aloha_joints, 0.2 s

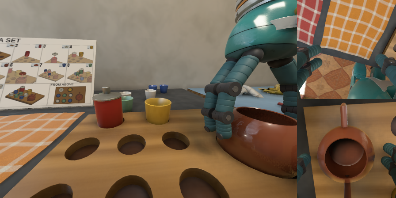R joints 105 78 -68 140 109 -87 -5, 299 -180 869, -21 0 -98, -2 100 0, 112, tips 0 -65 145, 12 64 147, -12 63 147. L joints 120 110 -54 128 -53 108 -20, 321 324 1055, 0 0 -100, 25 -97 0, 84, tips 0 55 146, 12 -47 147, -12 -47 147. Torso joints 374. Base. Head -6 17. Camera 187 -9 942, 95 -10 -29, -10 -100 0
[2.097, 1.913, -0.944, 2.232, -0.925, 1.889, -0.358, 0.67, 0.000, 0.055, 0.146, 0.012, -0.047, 0.147, -0.012, -0.047, 0.147, 1.836, 1.360, -1.193, 2.448, 1.900, -1.525, -0.088, 0.89, 0.000, -0.065, 0.145, 0.012, 0.064, 0.147, -0.012, 0.063, 0.147, 0.374, 0.000, 0.000, 0.000, -0.100, 0.299]

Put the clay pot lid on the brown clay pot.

[2.090, 1.822, -0.944, 2.234, -0.942, 1.859, -0.135, 0.53, 0.000, 0.047, 0.146, 0.012, -0.035, 0.147, -0.012, -0.035, 0.147, 1.860, 1.366, -1.174, 2.434, 1.938, -1.546, -0.097, 0.89, 0.000, -0.066, 0.145, 0.012, 0.064, 0.147, -0.012, 0.064, 0.147, 0.374, 0.000, 0.000, 0.000, -0.100, 0.300]
